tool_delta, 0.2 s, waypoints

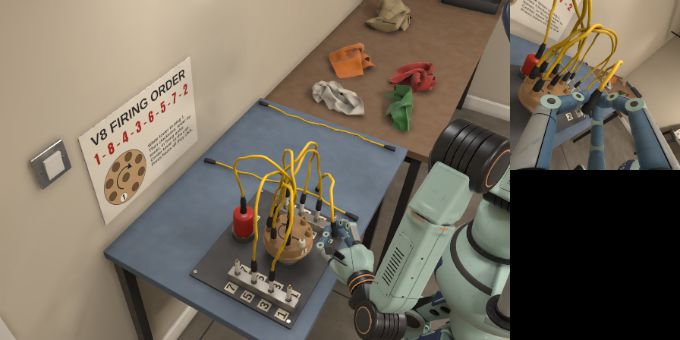R 195 843 698, -19 10 98, 96 -20 21, 8, tips 0 -16 145, 5 8 141, -5 8 140. Base. Camera 1904, 1 69 73, 100 -1 0

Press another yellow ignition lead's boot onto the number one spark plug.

R481460468503503500492t500522487i484487487m513487490 B500500500
